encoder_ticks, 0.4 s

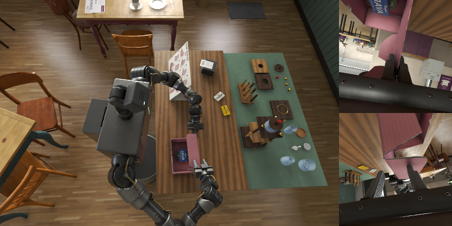R joints 62 39 -70 100 -64 13 46, 469 -107 1045, -16 69 -70, -98 -19 4, 49. L joints 24 34 -43 102 -49 1 35, 445 52 974, 13 -90 -41, 99 15 -3, 8. Torso joints 894. Base. Camera 249 -296 2249, -1 38 -92, 99 12 4
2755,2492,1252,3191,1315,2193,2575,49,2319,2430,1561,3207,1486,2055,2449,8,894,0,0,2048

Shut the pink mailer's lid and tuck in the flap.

2702,2535,1234,3273,1363,2145,2580,50,2246,2447,1558,3293,1572,1974,2307,0,894,0,0,2048
